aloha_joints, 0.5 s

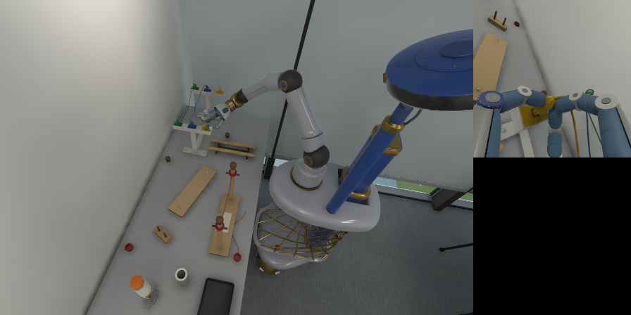R joints 41 38 6 101 79 67 -57, 607 -115 242, 65 67 -34, 75 -63 19, 11, tips 0 -18 133, 8 8 131, -7 9 131. Torso joints 540. Base. Camera 304 785 1175, 9 -62 -78, -98 -20 5
[0.724, 0.657, 0.111, 1.757, 1.378, 1.176, -0.990, 0.08, 0.000, -0.018, 0.133, 0.008, 0.008, 0.131, -0.007, 0.009, 0.131, 0.540, 0.000, 0.000, 0.000]

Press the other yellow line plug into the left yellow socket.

[0.698, 0.629, 0.090, 1.749, 1.329, 1.140, -0.936, 0.00, 0.000, -0.009, 0.129, 0.003, 0.002, 0.127, -0.004, 0.002, 0.127, 0.539, 0.000, 0.000, 0.000]
